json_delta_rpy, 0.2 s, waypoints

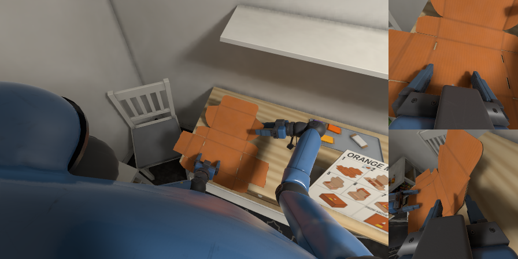R 587 -145 126, 6 81 -58, 92 -27 -28, 57. L 366 48 21, 79 -2 -62, -2 -100 0, 94. Base. Camera 90 22 823, 46 18 -87, 37 -93 0

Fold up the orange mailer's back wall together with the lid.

{"right": {"position": {"x": -10.4, "y": 6.2, "z": -7.2}, "rotation": {"roll": 11.2, "pitch": 1.9, "yaw": 5.9}, "grip": 0.32}, "left": {"position": {"x": -1.0, "y": 4.1, "z": -12.6}, "rotation": {"roll": 0.1, "pitch": 1.6, "yaw": 0.2}}, "base": {"forward": 0.0, "left": 0.1, "turn_left": 0.0}}
